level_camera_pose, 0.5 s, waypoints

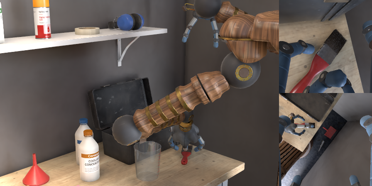R 311 255 2016, -15 99 3, 81 11 58, 195, tips 0 -110 179, 109 0 179, 0 109 179, -109 0 179. L 227 770 1824, 11 82 56, 16 -57 81, 69, tips 0 115 178, 47 0 179, 0 26 114, -47 0 179. Camera 1708, 0 26 97, 100 1 0
R578564754485599503581511558195t500500500i500500500m500500500r500500500 L557692706511582556516443581069t500500500i500500500m500500500r500500500

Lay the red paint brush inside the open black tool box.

R578563753 L557701709510583556515444581069i501499501r499498501
